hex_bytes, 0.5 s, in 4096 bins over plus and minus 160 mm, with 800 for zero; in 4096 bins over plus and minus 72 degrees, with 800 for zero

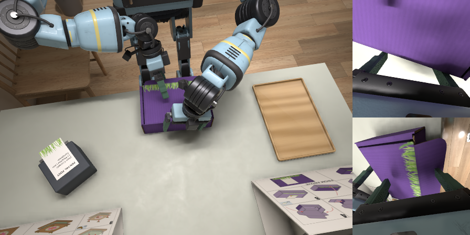R -55 697 448, 23 89 -39, -13 43 89, 110. L 11 727 304, -22 98 -4, 97 22 12, 110. Base. Camera 784, -1 91 42, 100 2 0

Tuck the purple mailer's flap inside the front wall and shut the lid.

7A697061F7DB80780401180080080080080080000D800800800
